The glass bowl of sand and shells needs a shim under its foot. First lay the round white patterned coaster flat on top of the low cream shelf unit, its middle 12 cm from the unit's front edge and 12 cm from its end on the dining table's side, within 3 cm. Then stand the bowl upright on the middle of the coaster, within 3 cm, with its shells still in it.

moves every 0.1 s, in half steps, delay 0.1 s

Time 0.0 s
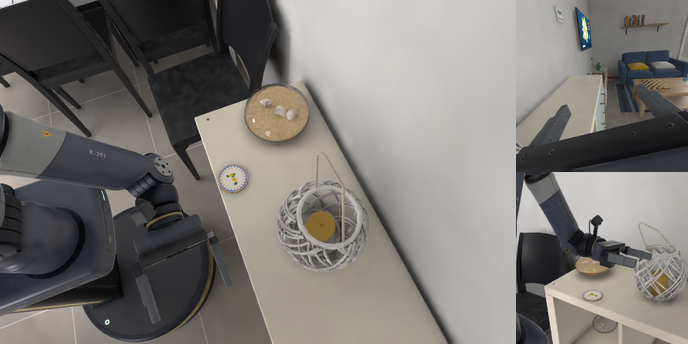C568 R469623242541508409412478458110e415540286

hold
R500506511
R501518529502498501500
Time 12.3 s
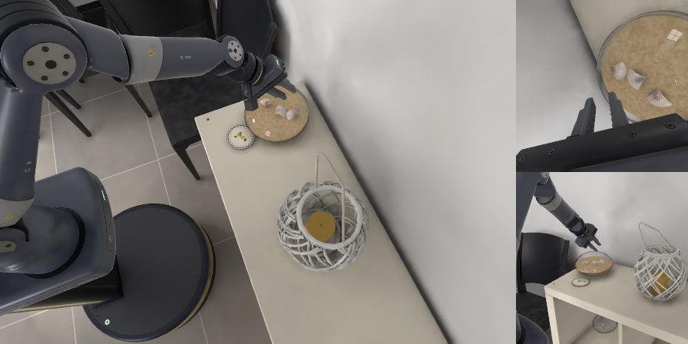C568 R516661370566574513427567486024e427565320

R535538504
R533536503
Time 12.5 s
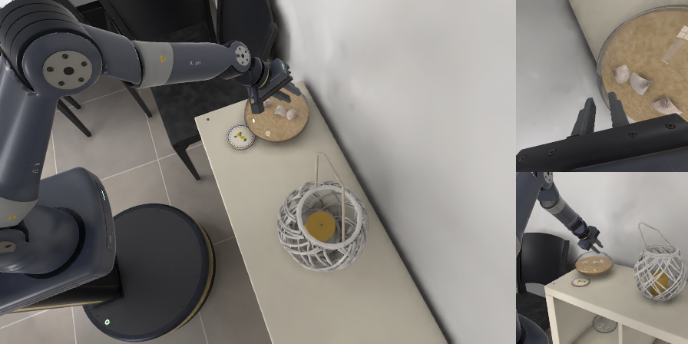C568 R520665371565575512427567486024e430569321

R529532504
R523524503
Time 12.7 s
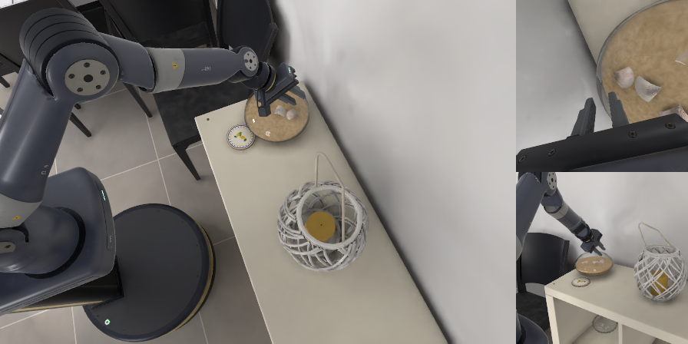C568 R523668371565575512427567486024e433574322

R517518501
R509508499
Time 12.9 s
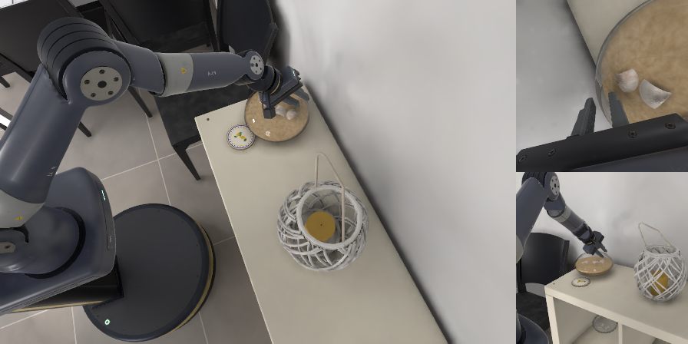C568 R526672372565575512427567486024e435578323

hold
hold
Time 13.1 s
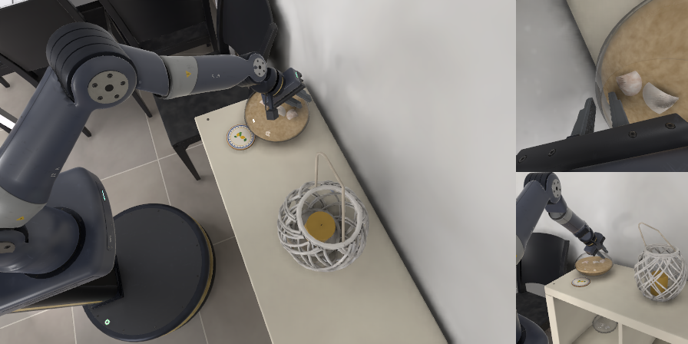C568 R528674372566575512427567486024e436580323

R498500499500500500476
hold
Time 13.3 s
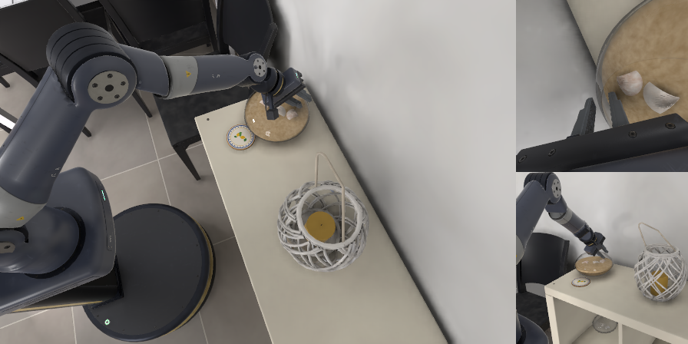C568 R528674372566574513427567486024e436580323

R499498497
hold
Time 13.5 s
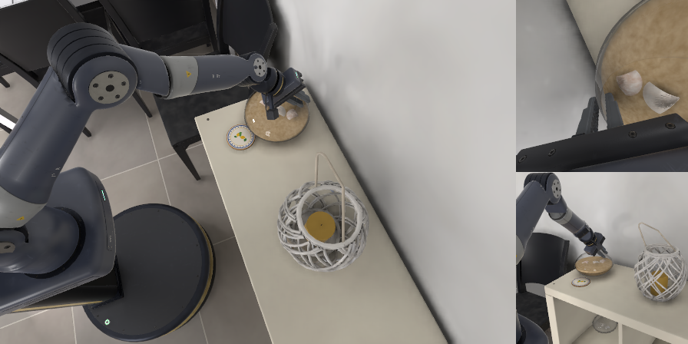C568 R528674372565575512427567486011e436580323

hold
hold
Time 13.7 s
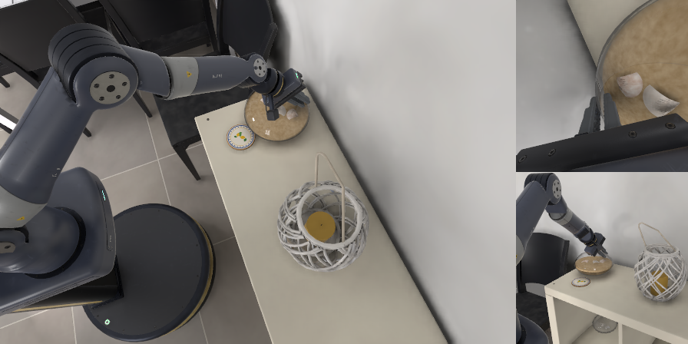C568 R528674372566574512427567486009e436580323

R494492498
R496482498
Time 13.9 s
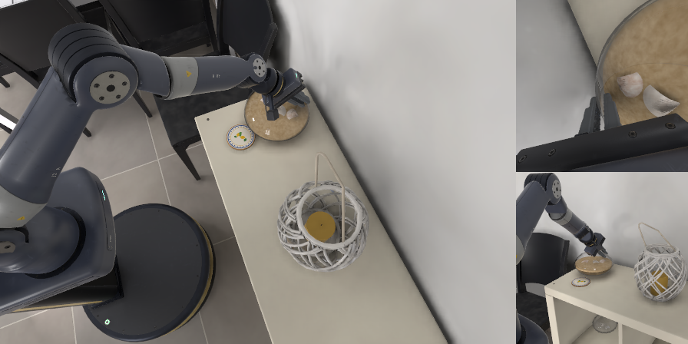C568 R528674372567574512428568486009e436580323

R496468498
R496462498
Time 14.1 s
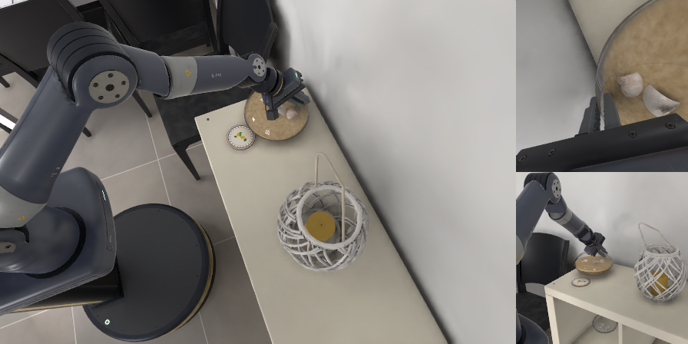C568 R528674372567573513428568486009e436580323

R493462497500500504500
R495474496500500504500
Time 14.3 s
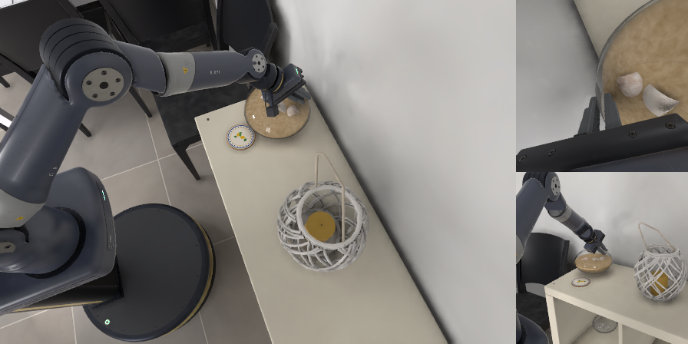C568 R528669372566574513428568486016e435578322

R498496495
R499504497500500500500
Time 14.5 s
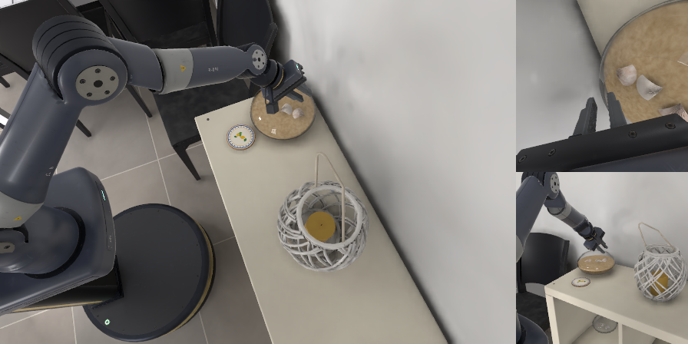C568 R528667372566574513427567486020e434576322

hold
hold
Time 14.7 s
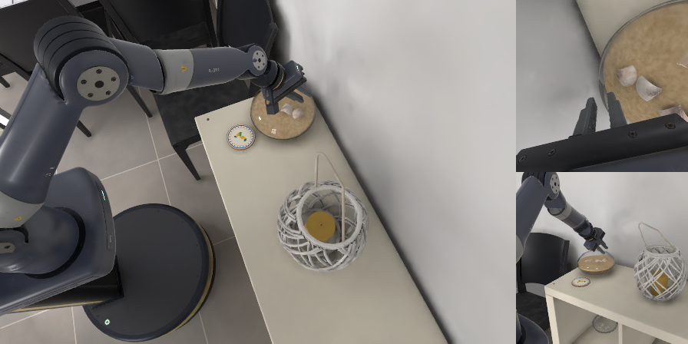C568 R528668372566574513427567486020e435576322

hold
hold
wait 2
